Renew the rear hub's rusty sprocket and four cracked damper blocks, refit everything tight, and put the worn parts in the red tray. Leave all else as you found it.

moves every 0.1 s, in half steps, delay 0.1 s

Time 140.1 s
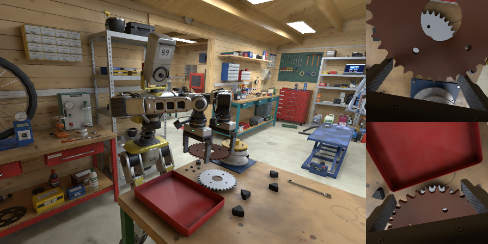C515 R511587426498600499436500577110e440537428 L541587450501600502436499577110e554537520

R446544478503494497500 L418544462495496503500
R446544478503494497500 L417544459
R444546475503494497500 L417546459495496503500
R444546475503494497500 L417546459495496503500
R444546477503494497500 L417544459495496503500
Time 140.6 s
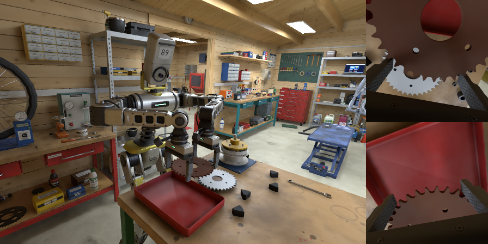C515 R494600416498600498434500575110e423544424 L523601442501600502433499574110e544544510

R446546478503494497500 L417544459
R449548479503494497500 L420546462495496503500
R457550482503494497500 L430550466
R475554494 L448554474
R495556505 L469556483495500503500
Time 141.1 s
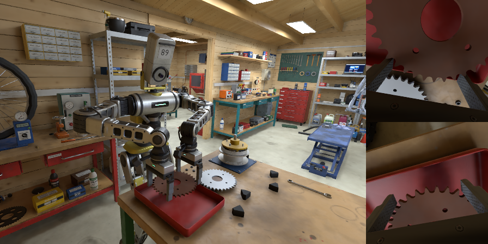C515 R477615407499600498431500572110e408550423 L505615434501600502430499572110e528552501

R508546510 L484544490
R512530511 L487528493
R508512510 L489510494
R507500508 L493500496
R505496505 L494496499
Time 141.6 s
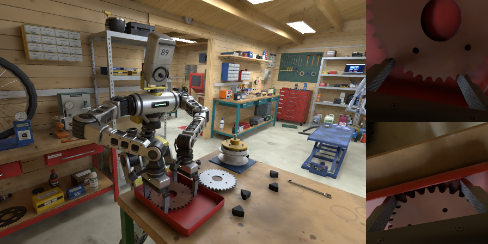C515 R475626406499600498431500572110e407555424 L503626433501600502430500571110e524558500

R505496503 L496496499
R503496503
L498496500
R502496500
R500498500 L498498502
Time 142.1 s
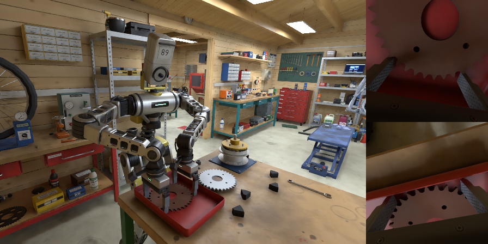C515 R475626406499600499430500572110e407555424 L503626433500600501430500571110e525558500

L500498502
R498498500
L502500500
hold
hold
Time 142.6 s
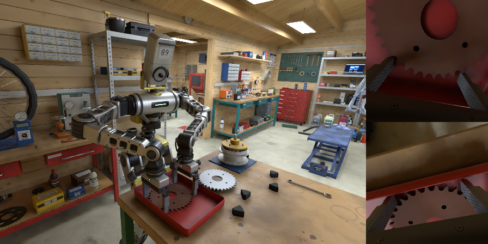C515 R475626406500600500430500572110e407555424 L503626433500600500430500572110e526558500

hold
R495476495 L505476505
R487450493500498500500 L512450513500502500491
R465428502500492500500e460466504 L530430529500510500500
R435418514500484500500 L547424547500520500485
R408422527500480500500 L569428566500526500500
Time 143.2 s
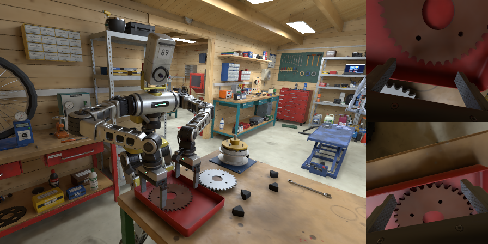C515 R471616406500600500428500570110e402551424 L506617436500600500433500574101e533553503

R390432533500478500500 L582438582500528500490
R382438533502478500500 L589444589502528500500
R380438535502478502500 L591446590502528500491
R380438535502480502500 L591446590502530500500
R380438533500480502500 L591446590502530500500
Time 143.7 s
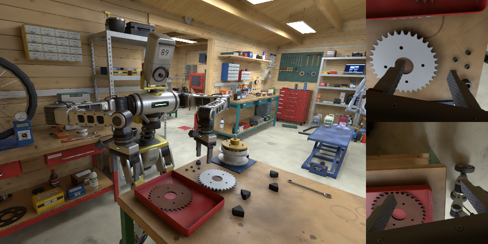C515 R443597414501600499416501555110e374547436 L527600457500600499453501588072e557542523

R380438533502478502500 L590448592502528500500
R382438533502478500500 L591450590502528500500
R388442533502480500500 L593454590502530500500
R401450530502482502500 L592458592502530500497
R439470517 L594466592502528500500
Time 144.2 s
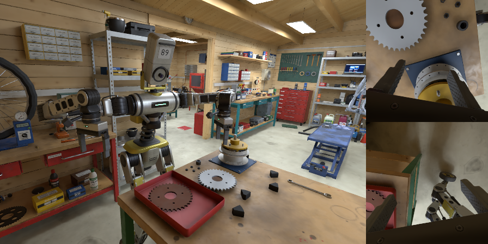C515 R412581423501600499407501538110e352551457 L552586481500600499478501598072e571538550

R478488505500496502500 L591478588502526500500
L573492569500520498500
R500500498 L549500548500514498500
L523502526
L508502508502502500500
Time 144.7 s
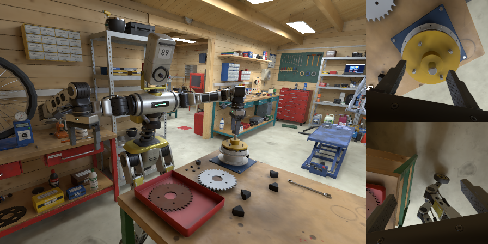C515 R404577425500600499406500533110e350552462 L572581501500600499499501600069e574539572

hold
hold
L502526502
L503550507
L505562507
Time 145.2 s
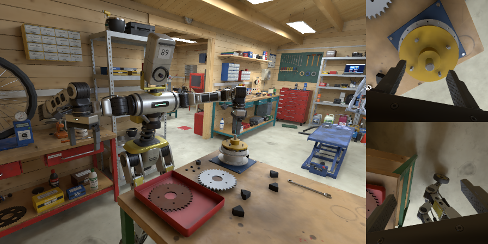C515 R404577425500600499406500533110e350552462 L573583502500600500500500600069e574540573

L503558505e500512510
L501550504
L500536502498498500500
L500520500
hold
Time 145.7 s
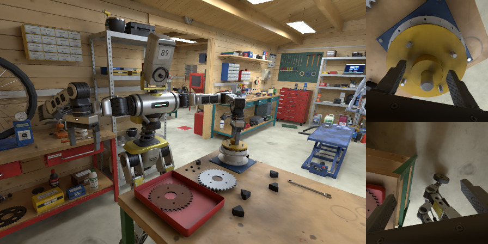C515 R404577425500600499406500533110e350553462 L574597503500600500500500600069e574544576

hold
L500500500500500500460
L500500500500500500460
L500500500500500500460
L500500500500500500490
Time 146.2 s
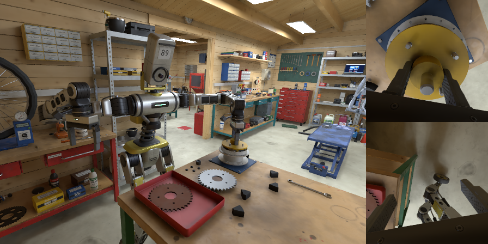C515 R404577425500600499406500533110e350553462 L574598503500600500499500600050e574545576

L500496500500500500490
L500480500500500500490
L500462500
L500442500
L500430500
L500414498
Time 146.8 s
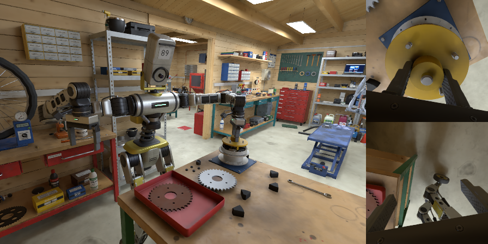C515 R404577425500600499406500533110e350553462 L574592503500600500499500600050e574543575

L497410493
L481430467500504498500
L461460436500508498500
L449488415500510500500
L444502408500512500500
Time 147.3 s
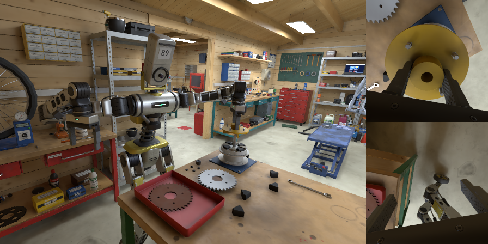C515 R404577425500600499406500533110e350553462 L570574497500600500502500600050e573536567

L444518408500512500500
L446530408498512500500e479500411
L448538411498512500500e474504414
L449542415500510500500e469512417
L452552422500510500500e468524423
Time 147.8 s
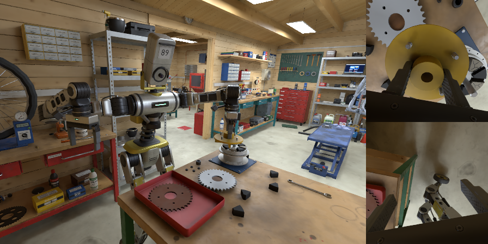C515 R404577425500600499406500533110e350552462 L556580472500600500513500599050e568536542

L457566427498512500500e468528433
L462576432498512500500
L464578439500510500500
L473580455500508500500
L485580474498506500500
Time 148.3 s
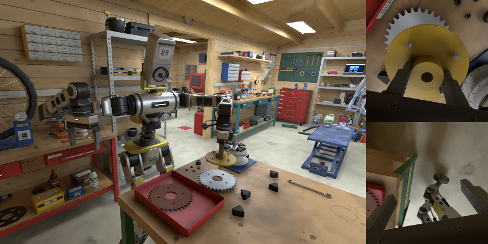C515 R404577425500600499406500533110e350552462 L544599453500600501523499597050e558544523

L496564489
L500542498
L500518500
hold
hold
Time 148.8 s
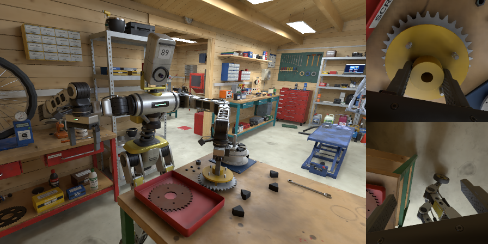C515 R404577425500600499406500533110e350552462 L541614449500600500526500597050e555552520

hold
L502500502500500500516
hold
hold
L500500500
L500488500
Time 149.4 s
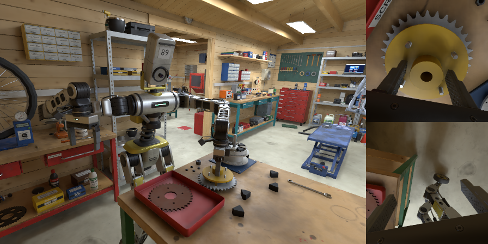C515 R404577425500600499406500533110e350552462 L542614449500600500526500597066e555552520

L500466500
L500452500
L498450500
L498462502
L500482500
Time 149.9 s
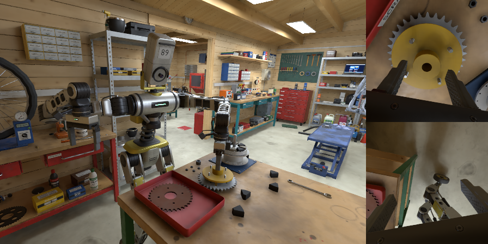C515 R404577425500600499406500533110e350552462 L542605449500600500526500597066e555547520

hold
hold
L500500500
B500500497
B500500488
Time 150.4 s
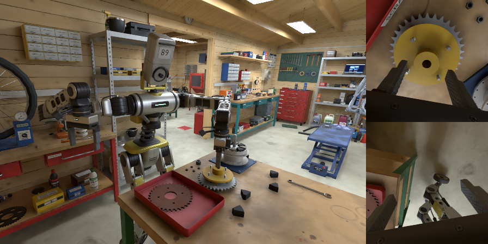C515 R404577425500600499406500533110e350552462 L542603449500600500526500597066e555546520

B500500475
B500500461
R498500502 L498500500 B500500449
R498500502 L498500500 B500500440
L498500500 B500500432
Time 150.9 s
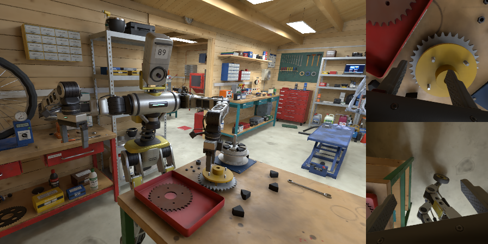C515 R389577432500600499411500545110e341552473 L528603438500600500538500592066e552546509

R498500500 L498500500 B500500427
B500500424
B500500425
B500500427
B500500432
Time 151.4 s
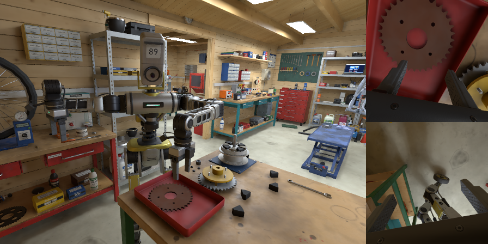C515 R361577453500600499427500568110e326552505 L496603420500600500562500578066e539546482

B500500439
B500500448
B500500460
R502500498 B500500473
L502500498 B500500486
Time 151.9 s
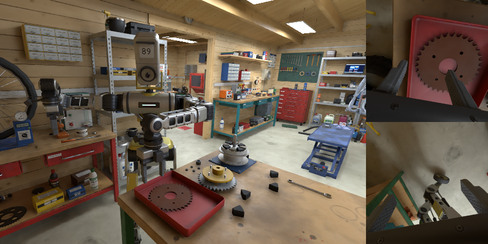C515 R345577472500600499441500581110e321552532 L471603413500600500576500565066e524546464

R502500498 L504500499
hold
hold
hold
L507498506500500500497
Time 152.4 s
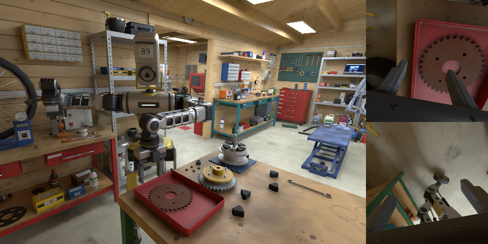C515 R344577473500600499442500582110e321552535 L470603413500600500577500564066e522546463

L544490534500494500500
L582482565500488500500
L603476582500486500500
L606476587500484500495
L606476587502484500500
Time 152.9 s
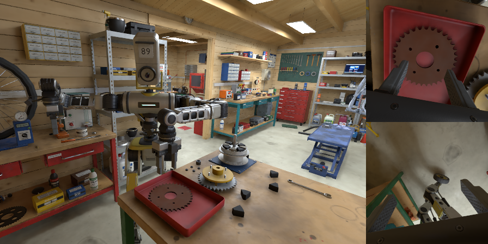C515 R344577474500600499443500582110e321552535 L484599424500600499573500569063e541544470

L608476587502486500497
L608476587502486500500
L608478587502484500500
L606476587502484498500
L606476587502486498495
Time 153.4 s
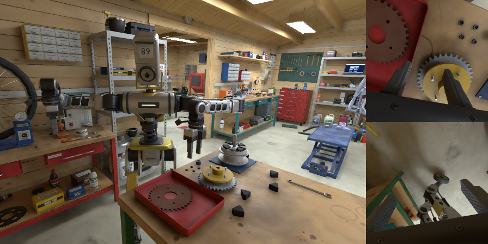C515 R344577474500600500443500582110e321552535 L516593449499600499561501579055e568543495

L608476587502486498500
L608476587502486500497
L608478587502484500500
L608476587500484498497
L606476587500486498500
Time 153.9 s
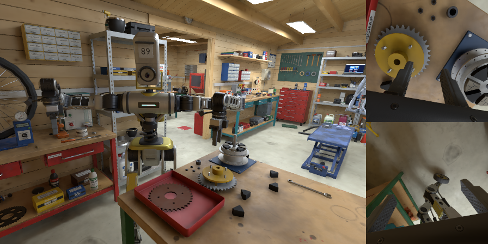C515 R344577474500600499443500582110e321552535 L542587470499600499550501586047e580547530

L604478584502486500500e484530611
L596482576502486500500
L578488564502490500500
L545494539502494498500e488498538
L517498514502498498497e495492511
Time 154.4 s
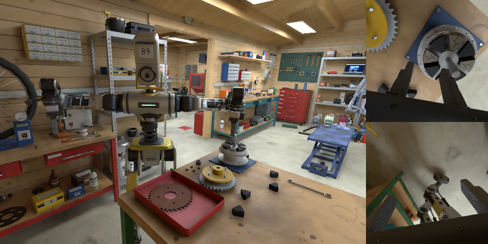C515 R344577474500600499443500582110e321553535 L568582492499600499539501592044e577553558

L504500501500500498497
hold
hold
hold
L498530498e497492512
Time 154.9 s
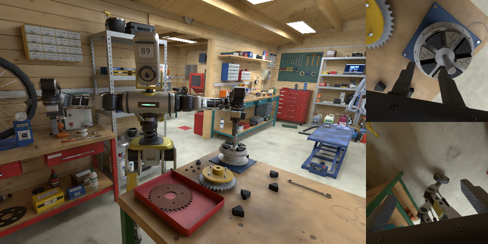C515 R344577474500600499443500582110e321552535 L569582492500600500539500592041e576553560

L498562498e492488517
L500578500
L500580500
L500568500
L500548500
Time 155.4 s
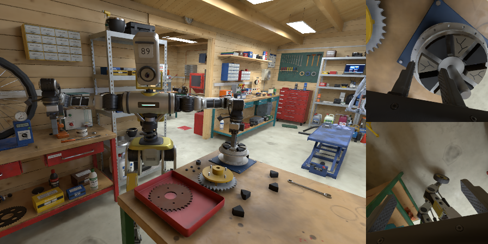C515 R344577474500600499443500582110e321552535 L569599492500600500539500592041e575551563

L500526500
L500510500500500500460
hold
hold
hold
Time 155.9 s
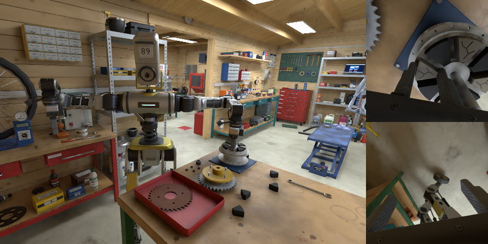C515 R344577474500600499443500582110e321552535 L569603492500600500539500592035e574550564

L498498500
L498482500
L500462498
L500440498
L500424500e505508487
L500408500e510504482
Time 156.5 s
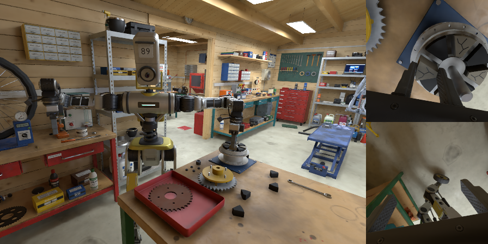C515 R344577474500600499443500582110e321552535 L569596492500600500539500592035e575550563

L497404493
L479444456
L459494415
L450524393
L447532388
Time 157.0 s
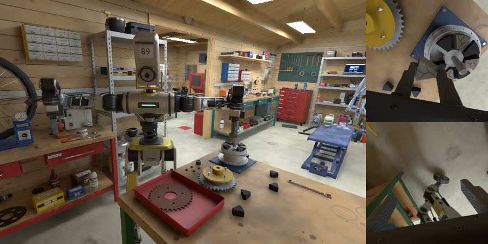C515 R344577474500600499443500582110e321553535 L565579483500600500539500592035e579549549

L447534388
L447536388
L447536386e480500385
L447534386e470500387
L447534388e461504389
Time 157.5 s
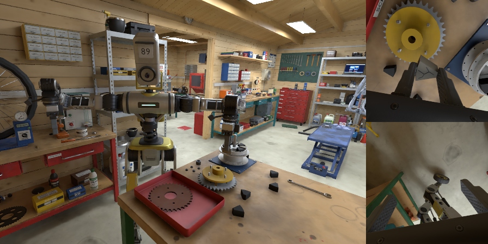C515 R344577473500600499443500582110e321552535 L550588453500600501539499592035e578548518

L447534388e454508394
L447536386e443508395
L447538388
L451548395
L457558407
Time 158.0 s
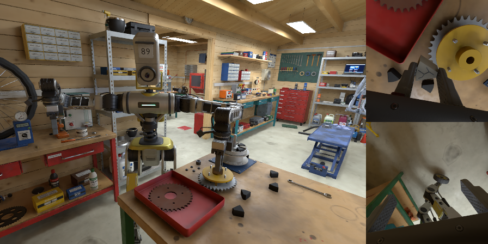C515 R344577474500600499443500582110e321552535 L535598423500600501539499592035e564550489

L470558432
L483548457
L494528480
hold
hold
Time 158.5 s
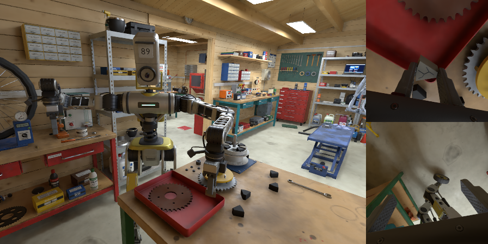C515 R344577473500600499443500582110e321552535 L528610408500600500539500592035e550555476

hold
hold
L500514500
L500528500
L500536502
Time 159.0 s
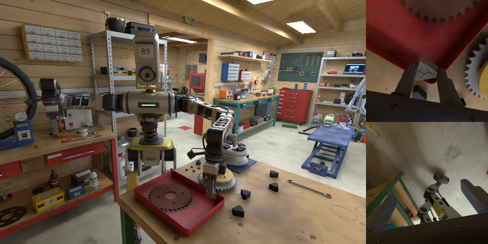C515 R344577474500600499443500582110e321552535 L528612408500600500539500592035e551555476

L500536502
L498534502
L498532500
L500520500
hold
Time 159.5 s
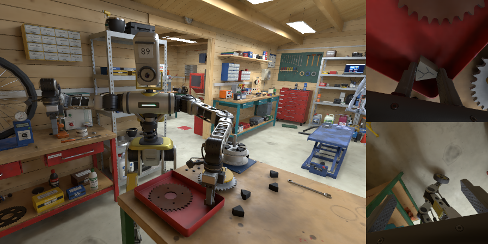C515 R344577474500600499443500582110e321552535 L528621408500600500539500592035e550560476

hold
L500500500500500500510
L500500500500500500507
hold
hold
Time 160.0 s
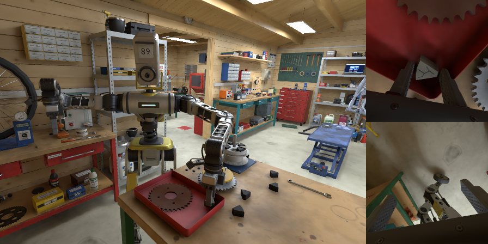C515 R344577474500600499443500582110e321552535 L528621408500600500539500592042e550560476

L500494502
L503468505
L507440516
L522424548
L538424580
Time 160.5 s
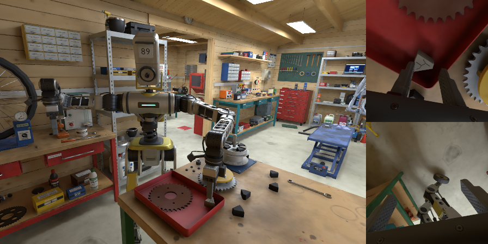C515 R344577473500600500443500582110e321552535 L529613411500600500539500592042e552557478

L549436603
L553452614
L556462619
L556464619
L556466619
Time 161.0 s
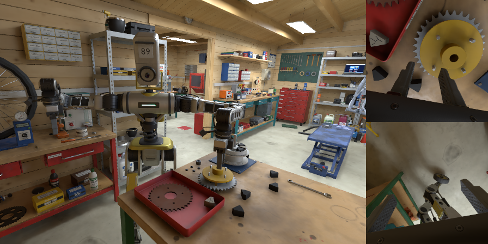C515 R344577474500600500443500582110e321552535 L542598439500600499539501592042e572551501

L556464619
L555464621
L556466619
L556466619
L556466619
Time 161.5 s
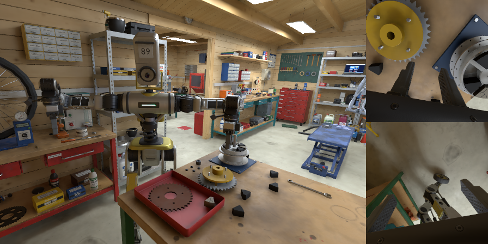C515 R344577474500600500443500582110e321552535 L558589470500600499539501592042e580548534

L555466621e477506624
L555470621e462502627
L555480621e445474627
L554488616502500500500e433448620
L545494594e437452591
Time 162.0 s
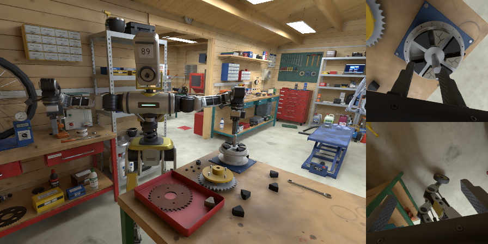C515 R344577474500600499443500582110e321552535 L573582502500600500539500592042e572546569

L533498565
L517502534
hold
hold
hold
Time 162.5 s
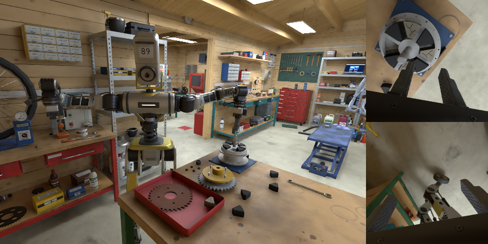C515 R344577474500600499443500582110e321552535 L578581514500600500539500592042e562540583

L502530500
L502562500500498500500
L500580500
L500582500e500512502
L500570500
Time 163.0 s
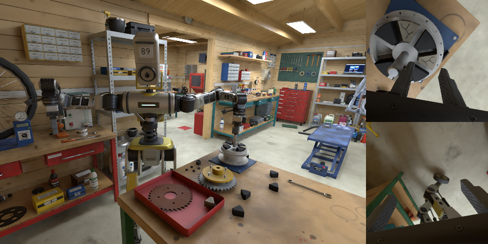C515 R344577474500600499443500582110e321552535 L579595514500600500538500593042e561540584

L500550500
L500526502
L500508500500500500460
L500500500500500500460
L500500500500500500464
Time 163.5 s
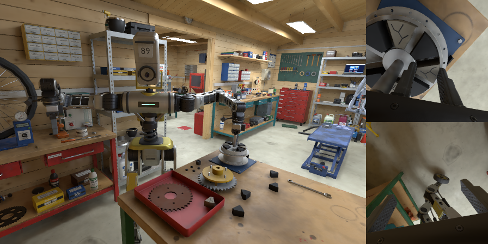C515 R344577474500600499443500582110e321552535 L579604514500600500538500592036e562542584

hold
L500496500
L500482500
L500462500
L500436500
L500416500e500496500
